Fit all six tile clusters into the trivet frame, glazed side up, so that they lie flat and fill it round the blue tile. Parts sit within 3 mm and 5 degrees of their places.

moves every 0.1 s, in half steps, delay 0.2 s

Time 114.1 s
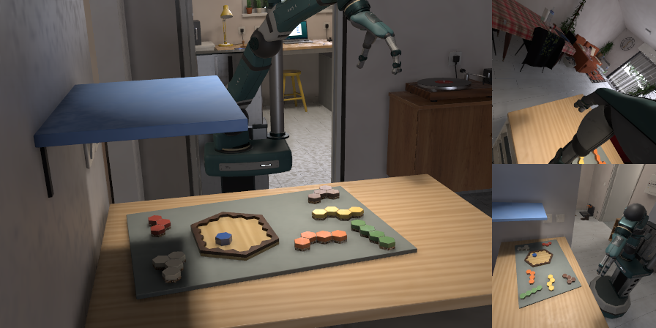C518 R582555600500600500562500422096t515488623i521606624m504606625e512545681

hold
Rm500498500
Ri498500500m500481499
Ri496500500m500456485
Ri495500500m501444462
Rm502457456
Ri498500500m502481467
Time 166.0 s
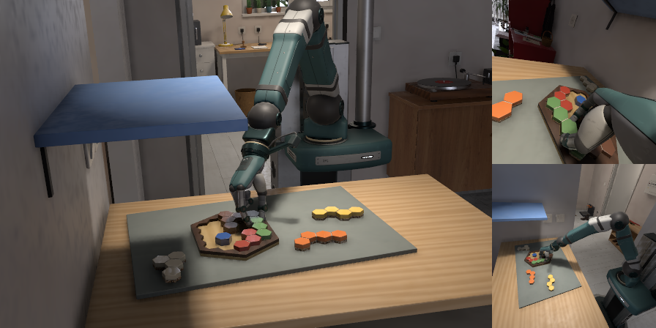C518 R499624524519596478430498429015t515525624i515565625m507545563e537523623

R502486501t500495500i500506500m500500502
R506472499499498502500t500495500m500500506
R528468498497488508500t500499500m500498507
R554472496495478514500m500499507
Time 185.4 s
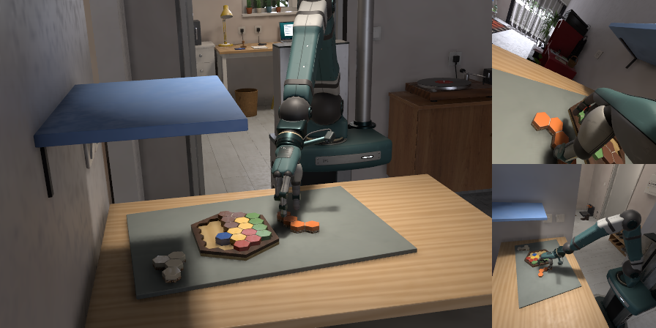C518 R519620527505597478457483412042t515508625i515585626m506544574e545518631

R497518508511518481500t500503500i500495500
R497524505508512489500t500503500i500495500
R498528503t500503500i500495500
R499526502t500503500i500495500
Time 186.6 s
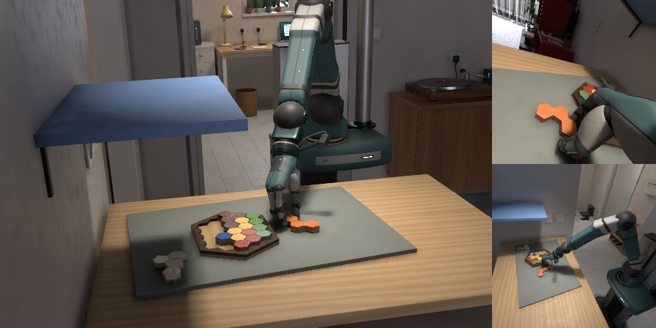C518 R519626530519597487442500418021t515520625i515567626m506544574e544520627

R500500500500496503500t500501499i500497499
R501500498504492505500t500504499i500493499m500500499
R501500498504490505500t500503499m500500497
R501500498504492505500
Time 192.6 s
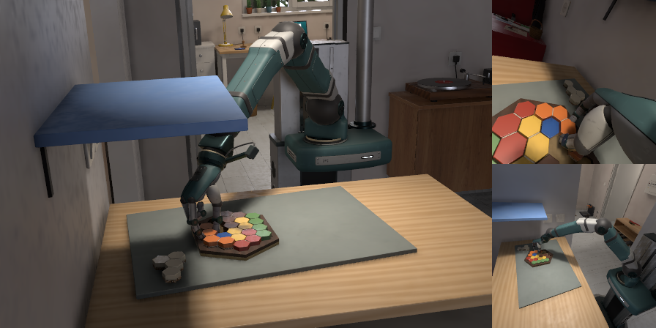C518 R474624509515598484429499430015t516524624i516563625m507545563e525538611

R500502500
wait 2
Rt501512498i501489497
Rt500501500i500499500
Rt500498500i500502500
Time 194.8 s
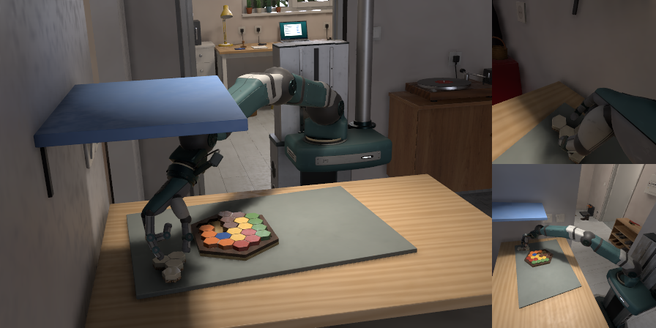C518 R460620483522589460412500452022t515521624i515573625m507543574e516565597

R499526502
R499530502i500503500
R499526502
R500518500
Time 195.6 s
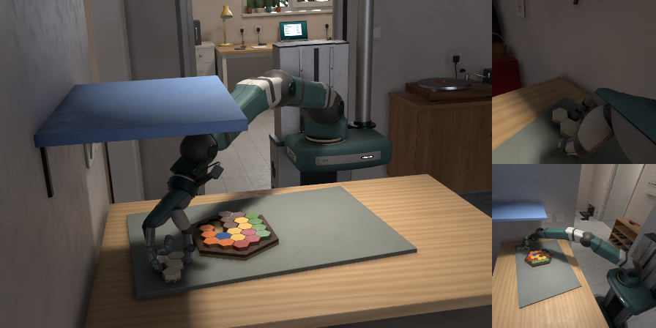C518 R460627483522589460412500452028t515517624i515576626m507543574e516566596

hold
Ri500494500
Rt500504500i500494500
Rt500504500i500494500
Rt500504500i500494500
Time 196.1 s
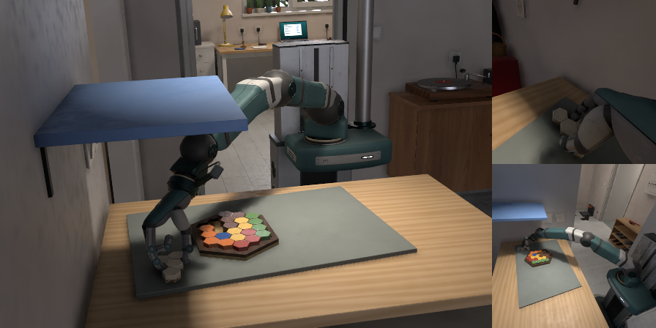C518 R460626483522589460412500452020t515522624i515572626m507543574e516566596

Rt500501500i500499500
Rt500503499i500495499m500500499
R499500502m500500497
R498500506503496502500t500505499i500494499
R498498513508492506500i501495499m500500497
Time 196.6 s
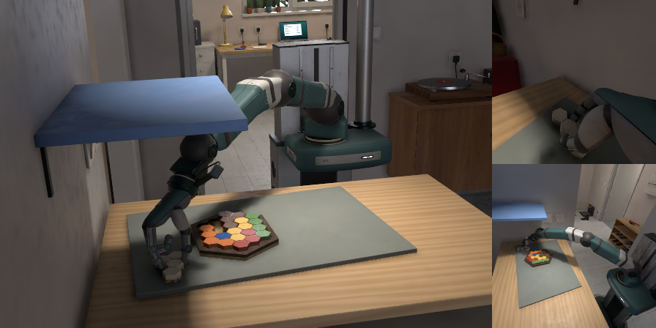C518 R460626483522589460412500452016t515525624i515567626m507543574e516566596

R496498519513486509500m500500497
R494498523516482512500
R494498525518480513500
R494498525518480513500
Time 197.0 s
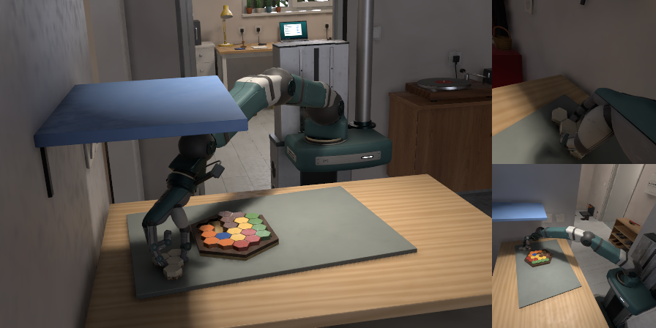C518 R459626486520593468416499446015t515525624i515567626m507543570e516565597

R495498524516480512500
R496498519515482510500
R500498514510486507500
R500498507507492505500
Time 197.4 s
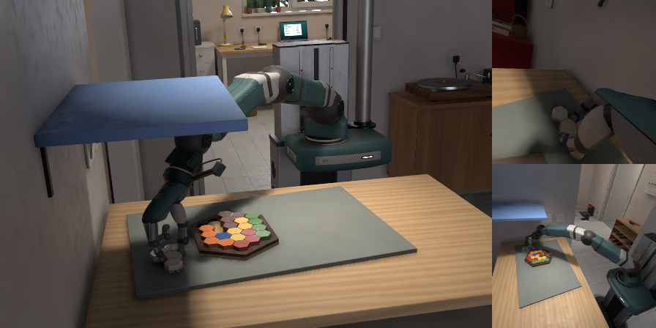C518 R458626492515597482425500434015t515525624i515567626m507543569e515564598

hold
hold
hold
hold
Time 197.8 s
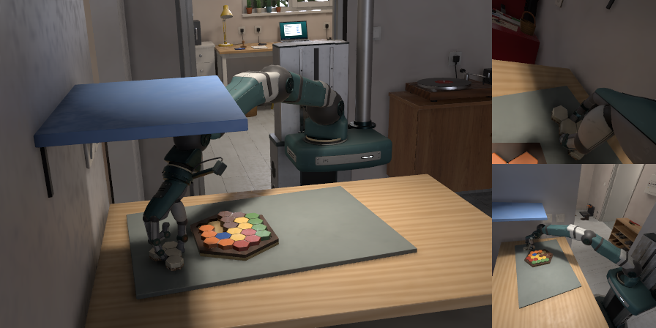C518 R457626494513598487428500430015t515525624i515567626m507543569e515564598

Rt501509498i501491498
R499498502t501516497i502485496m500501498
R500488503t502520495i503481494m500500497
R502474504
R511458515i503481494m500500497
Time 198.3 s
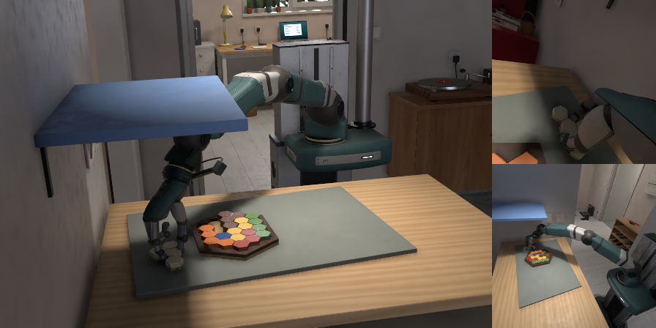C518 R457626494513598487428500430014t515526624i515566626m507544568e515564598

R522448531
R539458552497500500500m500501498
R551478570
R557492579m500501498
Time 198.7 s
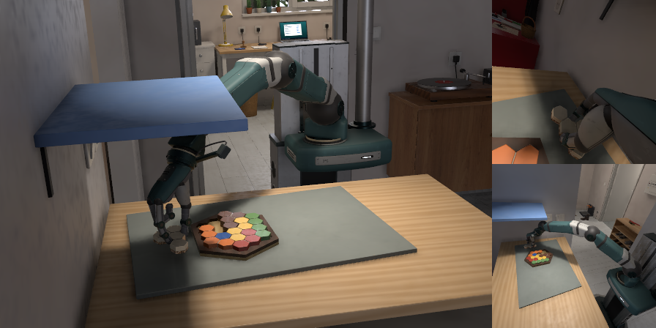C518 R461617498513598486428500430014t515526624i516566626m507544565e517555601

R558498580501500498500
R554506573
R548510563
R532512545501500498500
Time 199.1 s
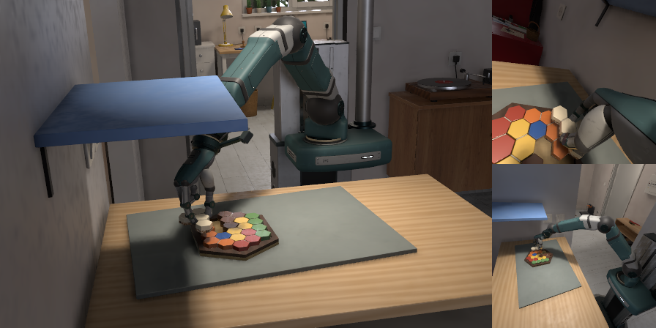C518 R472616514513598485428499430015t515526624i516566626m507545563e525534614

R517512524
R507510510
hold
hold
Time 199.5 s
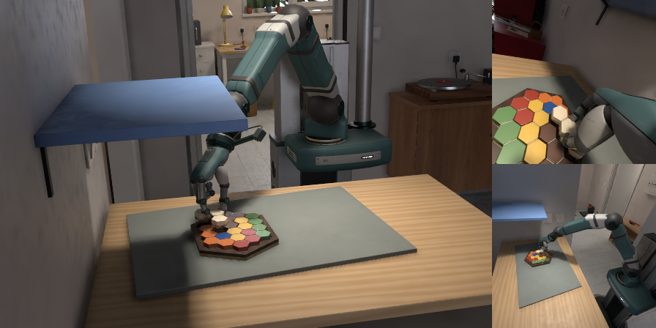C518 R478618522514598485428499430015t515526624i516566626m507545563e529527621

R500500500
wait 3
R499502502498502499500
R499504502500504497500
R499504502498506496500
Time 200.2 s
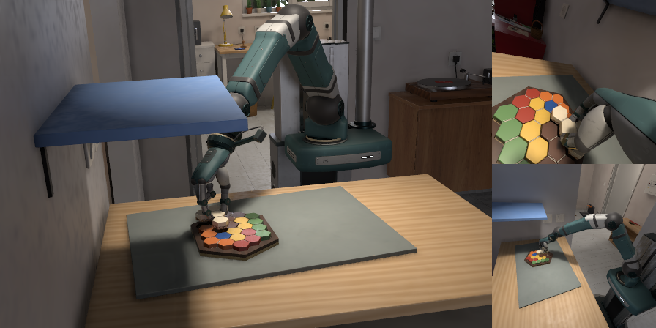C518 R479619523514598485428500430015t515526624i516566626m507545563e529527621

R498504499
R500504500498502499500t503519495
R500504500
R500504500
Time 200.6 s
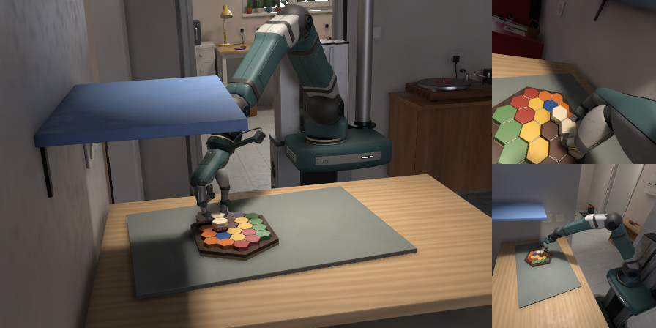C518 R478620523515597483426500433015t515526624i516566626m507545563e529528621

R500506500
R500506500
R500508500
R500510500
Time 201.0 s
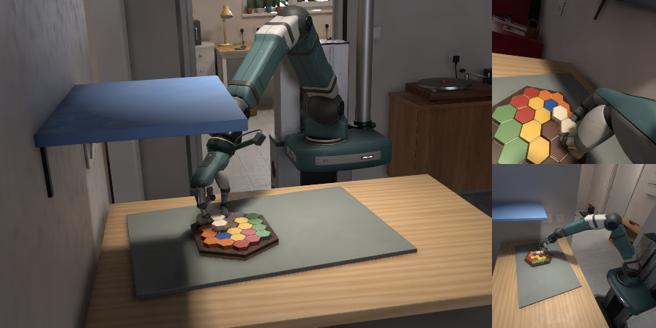C518 R478621523516597483426500433015t516526625i516566626m507545563e529528620

R499510502
R500500500
hold
hold
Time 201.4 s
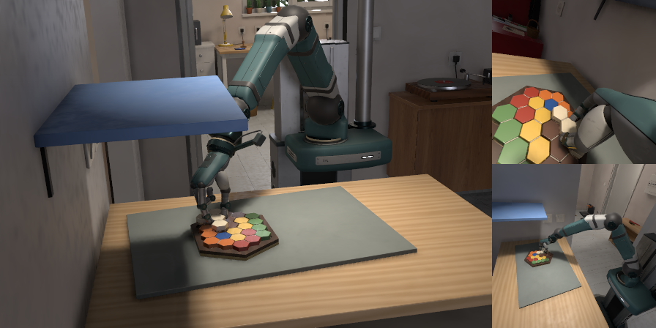C518 R478621523515597483426500433014t516526624i516566626m507545563e529528620

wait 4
R499500502
hold
R497498500
R497498500500498503500
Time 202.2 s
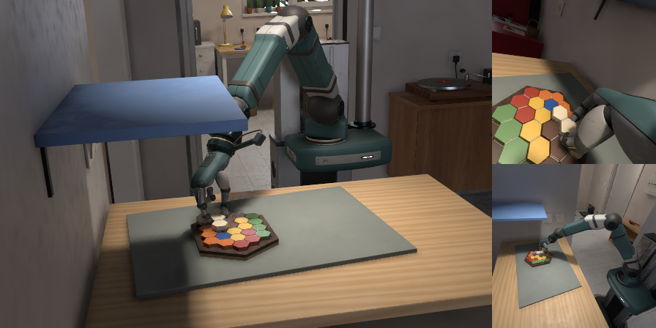C518 R478621523516597483426500433014t516526624i516566626m507545563e529528620

hold
hold
R500500500
R500502500
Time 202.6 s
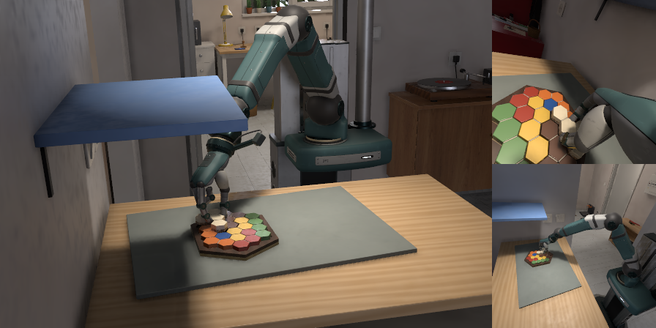C518 R478621523515598483427500432014t516526625i516566626m507545563e529528620

R500504500
R500504500
R500506500
R500508500
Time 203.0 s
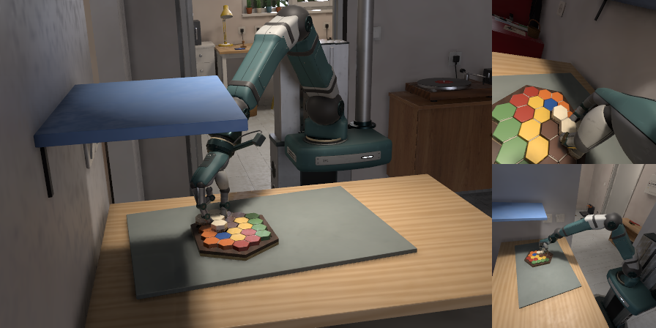C518 R478621523515597483427499432014t516526625i516566626m507545563e529528620

R500510500
hold
R500500500500500500500
hold
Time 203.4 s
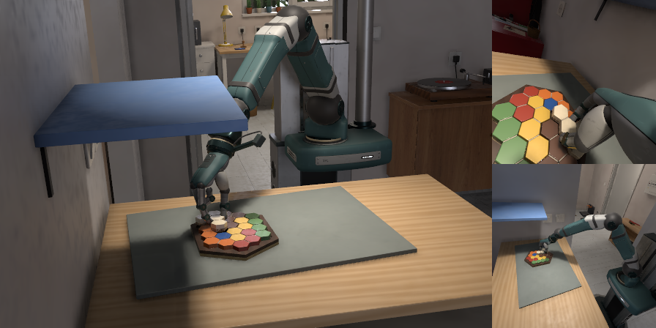C518 R478621523515597483426499432015t516526625i516566626m507545563e529528620

R500498500500500500500
hold
hold
hold
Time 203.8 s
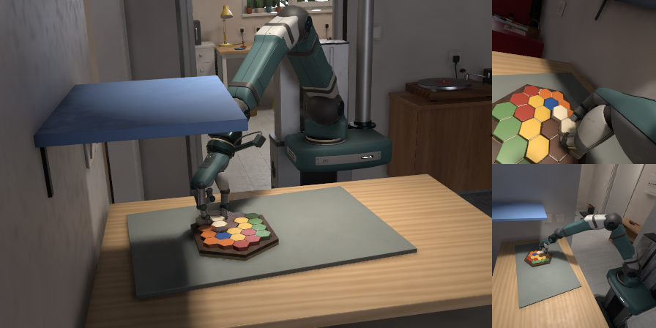C518 R478622523515597483427499432015t516526625i516566626m507545563e529528620

hold
R500498500
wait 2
R500498500502498501500
hold
R501498498
hold
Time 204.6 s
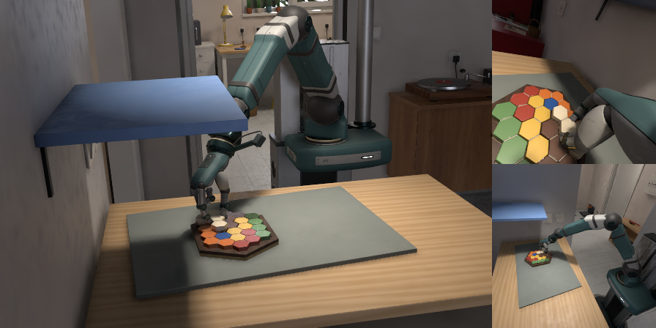C518 R478621523514598484427500432015t516526625i516566626m507545563e529528620

R500498500
R500498500502498501500
hold
hold
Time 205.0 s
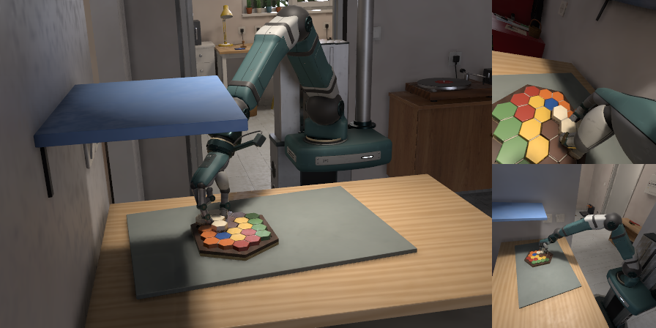C518 R478621523514598484427500431015t516526625i516566626m507545563e529528620

R500502500
hold
R500504500
R500504500
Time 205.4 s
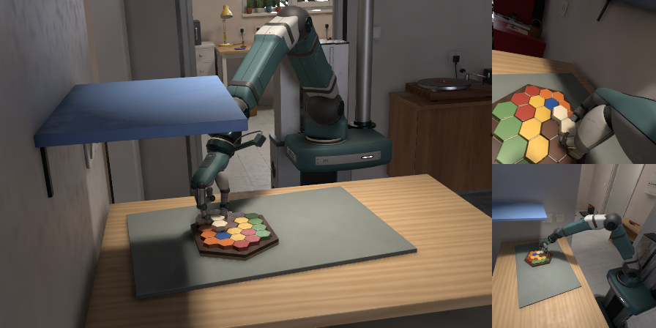C518 R478621523514598485428500431015t516526625i516566626m507545563e529528620

R500504500
hold
hold
Rt501513497i500488497
Rt500503499i500497499
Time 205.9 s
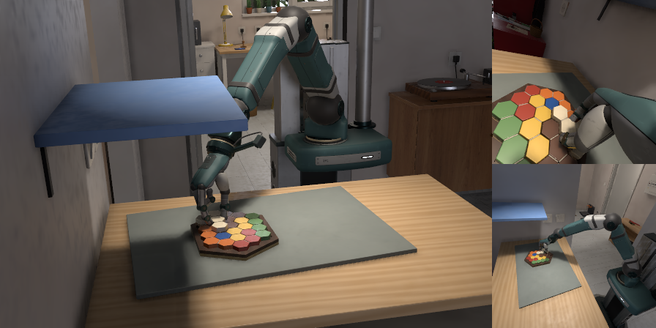C518 R478622523514598485428500431015t517526625i516566626m507545563e529529620

R499500502t500498500i500501500
Rt500496500i501503500
Rt500494500i501506500m500500501
R500498500t499481499i500520499m500499505
